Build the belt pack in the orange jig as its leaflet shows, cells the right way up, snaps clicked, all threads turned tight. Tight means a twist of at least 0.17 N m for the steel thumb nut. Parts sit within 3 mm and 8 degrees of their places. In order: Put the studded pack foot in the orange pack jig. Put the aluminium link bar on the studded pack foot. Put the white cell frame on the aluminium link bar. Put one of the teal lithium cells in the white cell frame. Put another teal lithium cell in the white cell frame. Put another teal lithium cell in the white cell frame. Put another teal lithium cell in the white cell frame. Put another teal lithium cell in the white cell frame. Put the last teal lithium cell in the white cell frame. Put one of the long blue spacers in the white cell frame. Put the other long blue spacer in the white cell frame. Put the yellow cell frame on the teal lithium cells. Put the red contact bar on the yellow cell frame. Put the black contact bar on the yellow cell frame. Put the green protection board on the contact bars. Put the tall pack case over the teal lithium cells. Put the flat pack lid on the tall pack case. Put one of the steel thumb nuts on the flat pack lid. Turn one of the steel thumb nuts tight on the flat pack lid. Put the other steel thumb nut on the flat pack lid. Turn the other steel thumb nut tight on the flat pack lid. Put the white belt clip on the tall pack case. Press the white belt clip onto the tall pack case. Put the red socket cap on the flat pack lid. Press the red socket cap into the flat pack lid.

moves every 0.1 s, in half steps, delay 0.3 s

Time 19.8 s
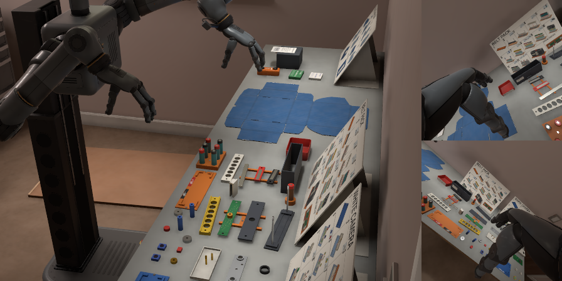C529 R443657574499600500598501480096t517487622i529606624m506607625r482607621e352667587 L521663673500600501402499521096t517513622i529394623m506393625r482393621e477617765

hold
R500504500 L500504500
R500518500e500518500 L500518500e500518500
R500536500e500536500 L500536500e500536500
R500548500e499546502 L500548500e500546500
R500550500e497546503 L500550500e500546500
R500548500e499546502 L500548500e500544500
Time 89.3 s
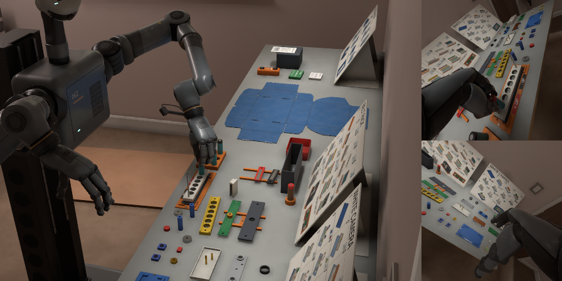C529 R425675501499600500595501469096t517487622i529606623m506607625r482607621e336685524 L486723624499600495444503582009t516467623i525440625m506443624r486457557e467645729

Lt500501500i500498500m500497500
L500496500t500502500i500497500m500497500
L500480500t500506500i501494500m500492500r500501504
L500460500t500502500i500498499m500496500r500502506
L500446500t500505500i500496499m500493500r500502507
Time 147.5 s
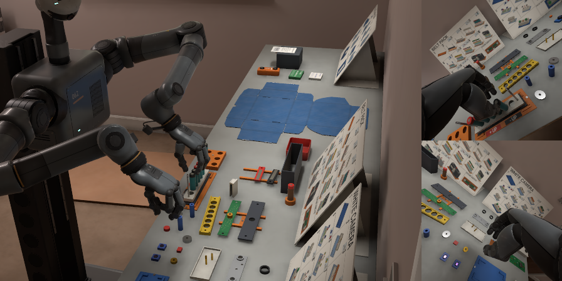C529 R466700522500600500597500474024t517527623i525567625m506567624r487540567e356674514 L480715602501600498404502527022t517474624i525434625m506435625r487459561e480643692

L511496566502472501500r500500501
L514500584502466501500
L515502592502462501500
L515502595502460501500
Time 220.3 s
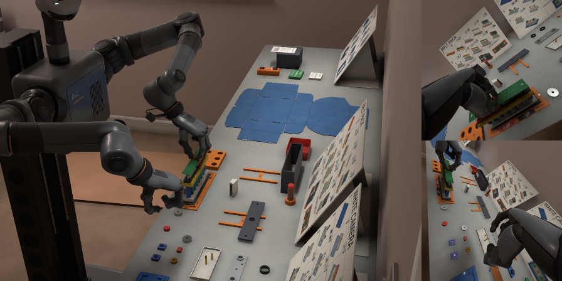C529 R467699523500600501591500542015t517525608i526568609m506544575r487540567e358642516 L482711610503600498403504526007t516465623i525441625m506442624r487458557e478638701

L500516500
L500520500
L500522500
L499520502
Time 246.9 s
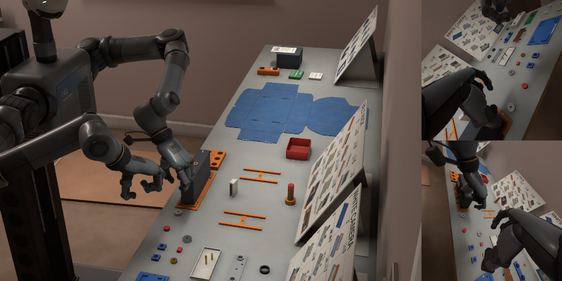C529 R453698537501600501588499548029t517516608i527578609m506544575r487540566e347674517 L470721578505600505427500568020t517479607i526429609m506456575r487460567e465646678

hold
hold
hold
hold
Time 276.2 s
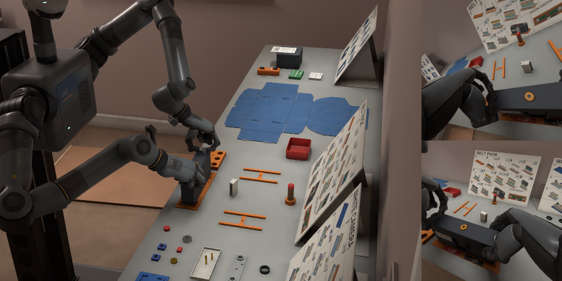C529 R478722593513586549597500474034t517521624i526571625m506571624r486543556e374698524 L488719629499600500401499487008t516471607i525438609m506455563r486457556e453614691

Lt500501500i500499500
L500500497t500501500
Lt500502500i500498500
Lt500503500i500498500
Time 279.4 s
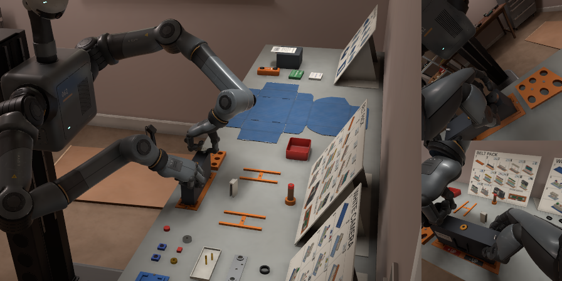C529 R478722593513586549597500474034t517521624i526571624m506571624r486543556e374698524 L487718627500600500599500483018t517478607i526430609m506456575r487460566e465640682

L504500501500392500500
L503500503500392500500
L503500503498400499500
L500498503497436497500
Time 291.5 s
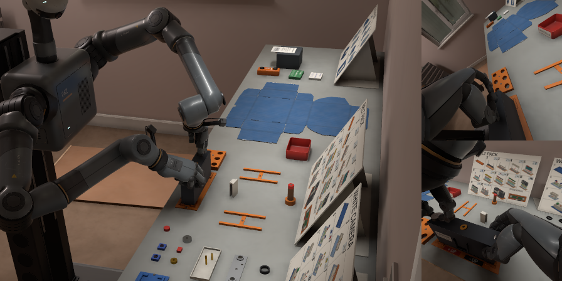C529 R478722593513586549597500474034t517521624i526571624m506571624r486543556e374697524 L487719629499600500487500401010t517472607i525437609m506455564r486458557e459628674

L501500498498608499500
L503500497498610499500
L503500497498610499500e487478579
L503500497500608500500
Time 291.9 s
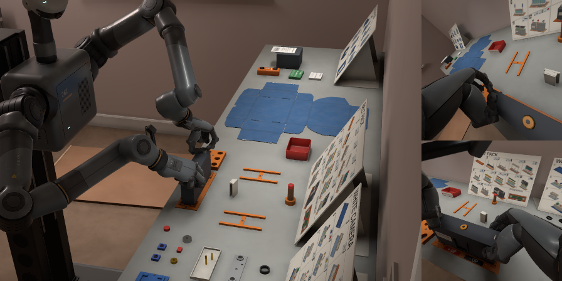C529 R478722593513586549597500474034t517521624i526571624m506571624r486543556e374698524 L487719630499600500419500441010t517472607i525437609m506455564r486458557e455618682

L501500496500606500500
L500500497500580500500t501497499i500504498
L500500497498540499500t501500500i500501500
Lt500501500i500499500
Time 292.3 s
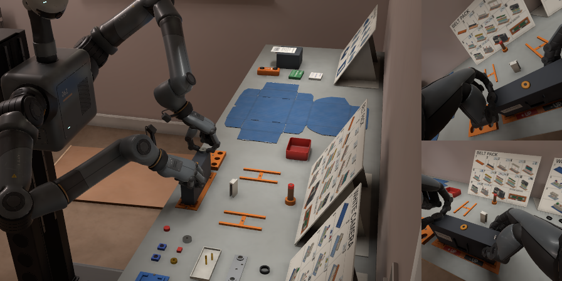C529 R478722593513586549597500474034t517521624i526571624m506571624r486543556e374698524 L488719629500600500400500508010t516472607i525437609m506455564r486458557e453614699

L498500499t500502500i500498500
Lt500503500i500497500
Lt500503500i500497500
Lt500504500i500495500m500501504r500501504
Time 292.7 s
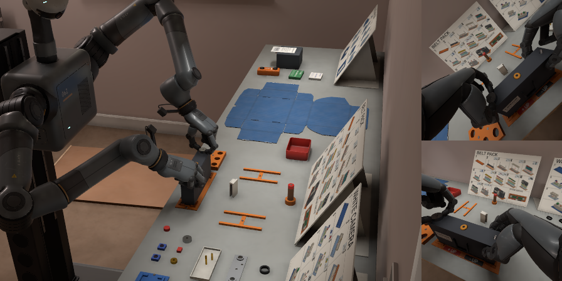C529 R478722593513586549597500474034t517521624i526571624m506571624r486543556e374698524 L488719629500600499410500544011t516473608i525436609m506455564r486458557e452615708

Lt501502500m500500506r500501505
Lm500500506r500501505
Lm500500506r500501505
Lm500501505r500501505
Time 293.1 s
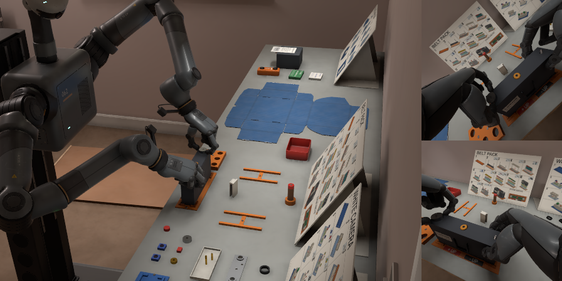C529 R478722593513586549597500474034t517521624i526571624m506571624r486543556e374698524 L488719629500600499410500543017t516477608i526432609m506455566r487458559e452615708

L500498500
L500498500502478501500e499490479
L499500502500436503500m500500501
L498500499500406500500
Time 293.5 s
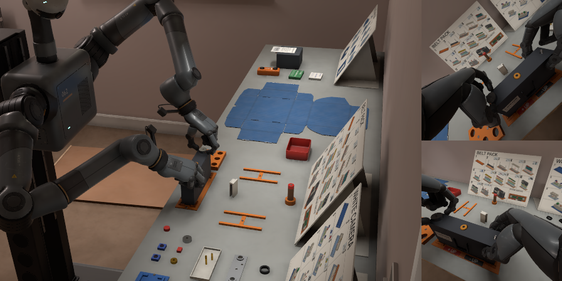C529 R478722593513586549597500474034t517521624i526571624m506571624r486543556e374698524 L488719629500600499410500543018t517477608i526430609m506456573r487460565e452615708

L497500497500394500500e510502410
L496500499502390501500
L496500499502390501500
L496502499502390501500
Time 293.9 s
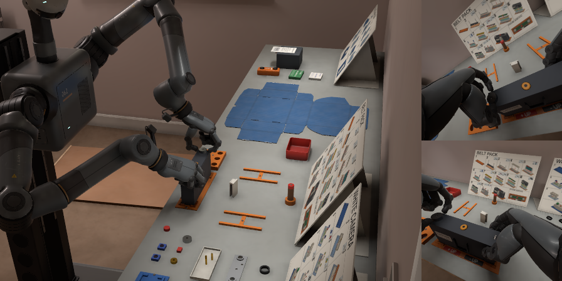C529 R478722593513586549597500474034t517521624i526571624m506571624r486543556e374698524 L488718629499600499400499495018t517477608i526430609m506456575r487460566e453614699

L497502497502392501500e512538438
L497502497502392501500
L497502497500392503500
L498502496499392502500
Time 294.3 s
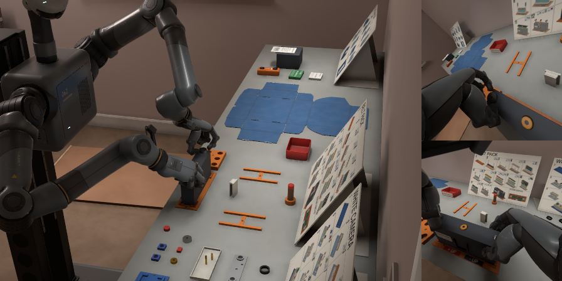C529 R478722593513586549597500474034t517521624i526571624m506571624r486543556e374698524 L487718629500600499435499424018t517477608i526430609m506456575r487460566e456618682

Rt502532490i499483495 L501502496500394500500
L503500497502392501500e517546496
L503500497499392502500
L503500497499392502500
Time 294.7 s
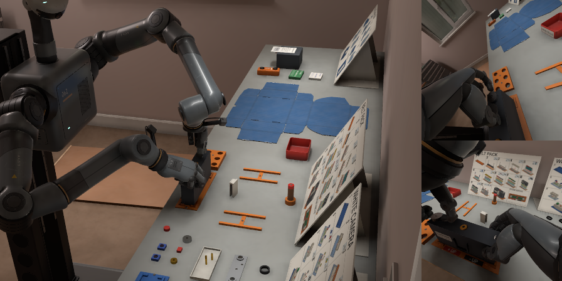C529 R478722593513586549597500474034t517521624i526571624m506571624r486543556e374698524 L486718628500600499510499401018t517477608i526430609m506456575r487460566e459628674

L503502500499392502500
L504502498500392500500
L504500498500394500500e509504562
L504500498499394502500
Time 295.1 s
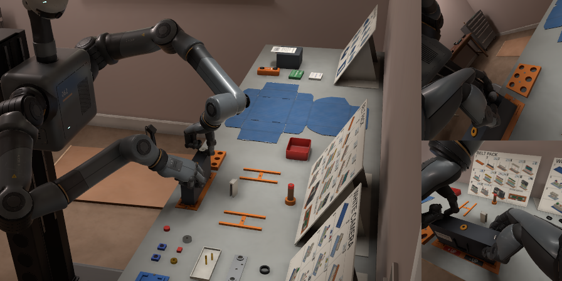C529 R478722593513586549597500474034t517521624i526571624m506571624r486543556e374698524 L486718627499600500579500438018t517477608i526430609m506456575r487460566e463638676

L506500499499392502500
L506500502497390500500
L503500503498392499500e482468594
L503498503498392499500
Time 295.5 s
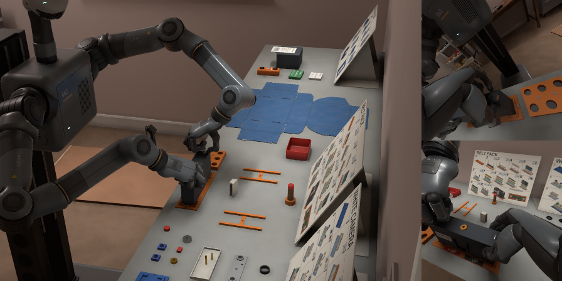C529 R478722593513586549597500474034t517521624i526571624m506571624r486543556e374698524 L487718627499600500599501513018t517477608i526430609m506456575r487460566e465640688

L503500503498392499500
L502498501497416500500
L500498500497458500500
hold
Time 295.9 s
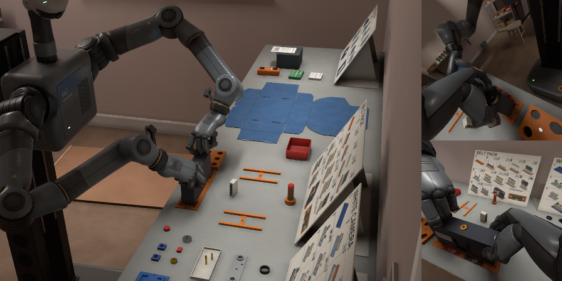C529 R478722593513586549597500474034t517521624i526571624m506571624r486543556e374698524 L488719627499600500559500580018t517477608i526430609m506456575r487460566e462635707

hold
L500500500
Lt500495500i499505500
hold
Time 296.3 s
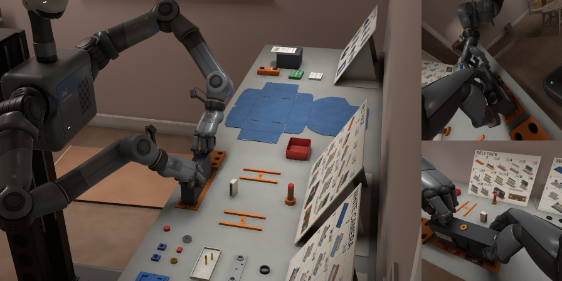C529 R478722593513586549597500474034t517521624i526571624m506571624r486543556e374698524 L488718627499600499534501594018t517477608i526430609m506456575r487460566e459632715

Li499505500
Lt500499500i499505500
Lt500503500i499505500
Lt500501499i500502499
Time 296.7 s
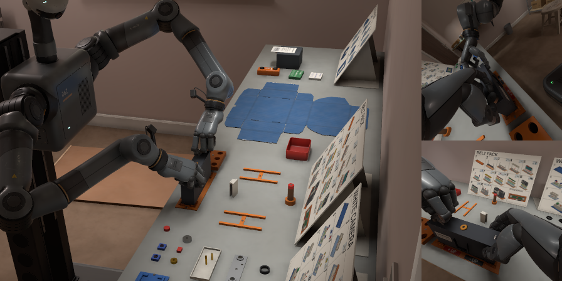C529 R478722593513586549596500474034t517521624i526571624m506571624r486543556e374698524 L488718628499600499534501594012t517474608i526435609m506456575r487460566e459632715

L500502500t501497498i500503497m500500498r500500498
Lt501495498i500504496m500500497r500500497
Lt501498500i500502499
Lt500498500i500504499m500500497r500500497
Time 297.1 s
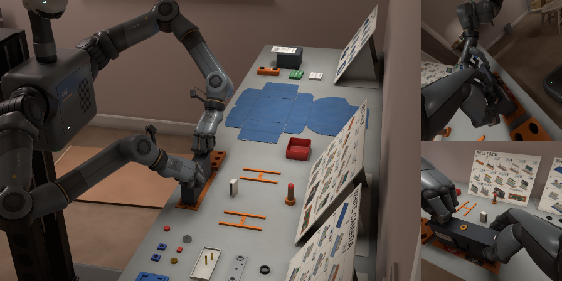C529 R478722593513586549597500474034t517521624i526571624m506571624r486543556e374698524 L488718627499600499535501594012t517475607i525437609m506456575r487460566e459632715

Lm500500497r500500497
Lm500500497
Lm500500497r500500497
Li500505498m500500497
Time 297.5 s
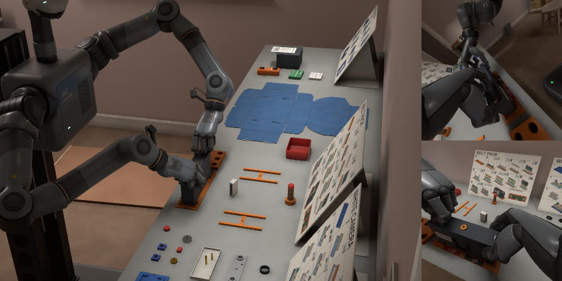C529 R478722593513586549597500474034t517521624i526571624m506571624r486543556e374698524 L488718628499600499535501594010t517473607i525437609m506456571r487460562e459632715

L500500497500524500500t501498499m500500497r500499498
L498502496501566498500m500500497r500499498
L497502497501596498500
L497502497500608500500t500497499i500505498m500499498r500499499e527528413
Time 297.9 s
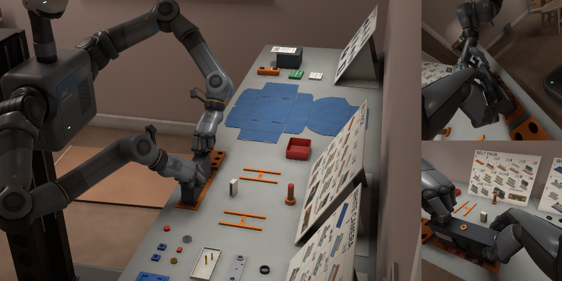C529 R478722593513586549597500474034t517521624i526571624m506571624r486543556e374698524 L488718628499600499536501593010t517473607i525437609m506456567r487460559e459632715

L496502499500610500500t500496498i500506497r500499499
L496502499501608498500i500507497r500499499
L496502499501608498500t500495498
L496502499501610498500i499508497
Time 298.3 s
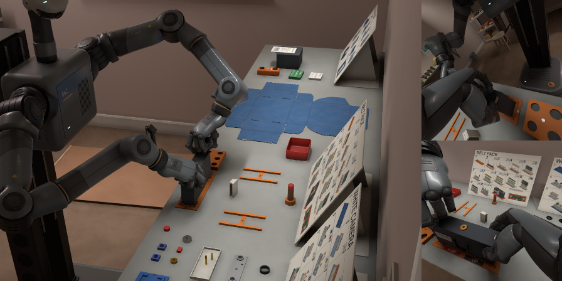C529 R478722593513586549596500474034t517521624i526571624m506571624r486543556e374698524 L488718627499600499588501548010t518472607i525437609m506455564r487458557e464637703

L497502500501610498500e488492423
Rt504532490i499483495 L496502502501608498500
L497502500501610498500t500494498
L499504502501610498500
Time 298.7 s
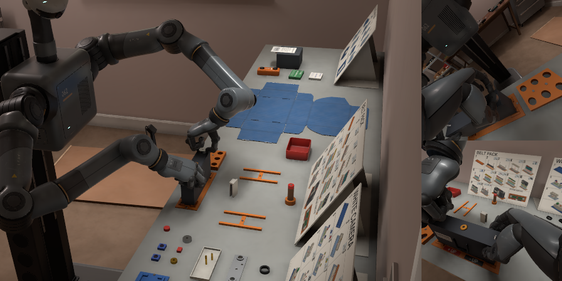C529 R478722593513586549596500474034t517521624i526571624m506571624r486543556e374697524 L487718627499600499595500470010t518472607i525437609m506455564r486457557e465641685

L499504502500610497500
L499504502500610497500e479450491
L502502501500610497500
L502502501500610497500
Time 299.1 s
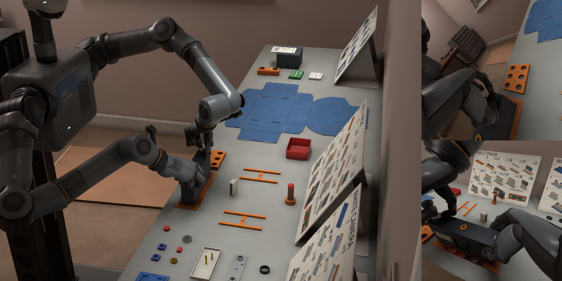C529 R478722593513586549597500474034t517521624i526571624m506571624r486543556e374698524 L486718628499600499545500411010t518472607i525437609m506455564r486457557e462636675

L503502500498610499500
L503502500500610500500e482450537
L501502498500610500500
L503502497498610499500
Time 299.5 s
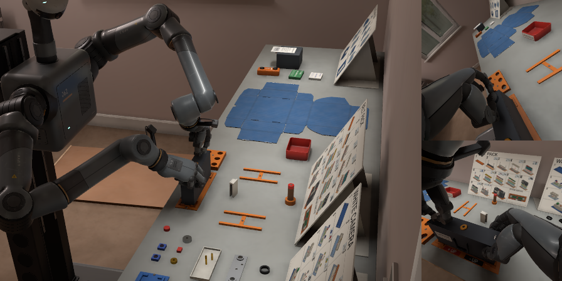C529 R478722593513586549597500474034t517521624i526571624m506571624r486543556e374698524 L486718629499600500477499403009t517472607i525437609m506455564r486457557e458625676

L503502497498610499500
L503502497498610499500e487480579
L501502496498610499500
L501502496498608499500
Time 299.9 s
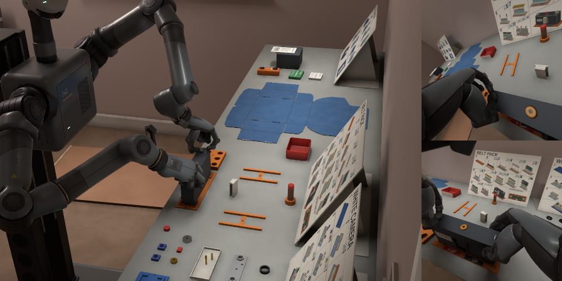C529 R478722593513586549597500474034t517521624i526571624m506571624r486543556e374698524 L488718630499600500409499458009t516472607i525437609m506455564r486457557e455617686

L501502496500582500500t501497499i500504498
L500502497500540500500t501500500i500501500
Lt500501500i500499500
L500502497500502500500t500502500i500498500
